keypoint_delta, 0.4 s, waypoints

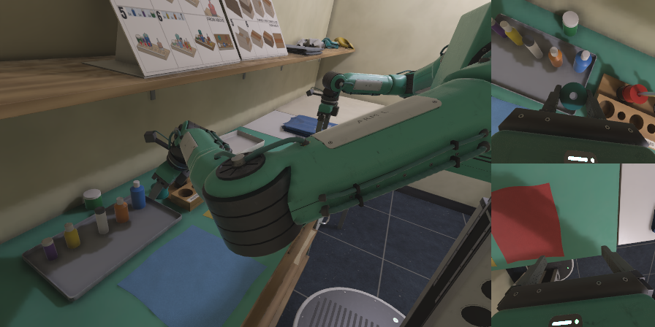R 369 384 1067, 0 100 0, 50 0 87, 110. L -199 445 619, -48 87 14, 29 0 96, 47. Base. Camera 546, 5 48 88, 99 -10 0

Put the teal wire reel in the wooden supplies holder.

R500500500 L537476576515501507503501534 B500500500
